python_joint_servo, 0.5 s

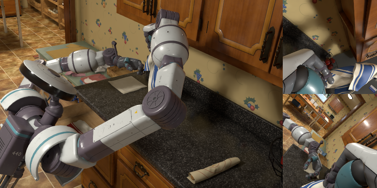R joints -4 140 79 90 140 -60 -30, 672 -23 1399, 28 19 -94, 18 95 24, 0, tips 18 45 153, 30 54 152, 6 64 156. L joints -60 117 108 101 164 -47 31, 702 140 1216, -48 -88 6, -86 48 16, 24, tips 21 -36 153, 30 -81 154, 6 -80 154. Torso joints 300. Base. Camera -306 -1171 1957, 55 68 -47, 79 -60 6
right.servo_j([-0.073, 2.452, 1.371, 1.565, 2.452, -1.039, -0.523])
right.gripper.move(0.000)
right.move_thumb(0.018, 0.045, 0.153)
right.move_index(0.030, 0.054, 0.152)
right.move_middle(0.006, 0.064, 0.156)
left.servo_j([-1.042, 2.040, 1.881, 1.763, 2.854, -0.822, 0.543])
left.gripper.move(0.024)
left.move_thumb(0.021, -0.036, 0.153)
left.move_index(0.030, -0.081, 0.154)
left.move_middle(0.006, -0.080, 0.154)
torso.move(0.300)
base.move(0.000, 0.000, 0.000)

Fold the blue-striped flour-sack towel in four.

right.servo_j([-0.064, 2.469, 1.379, 1.525, 2.464, -1.067, -0.528])
right.move_thumb(0.023, 0.062, 0.148)
right.move_index(0.029, 0.050, 0.150)
right.move_middle(0.006, 0.056, 0.152)
left.servo_j([-1.073, 2.114, 1.946, 1.757, 2.859, -0.793, 0.674])
left.gripper.move(0.025)
left.move_index(0.029, -0.081, 0.154)
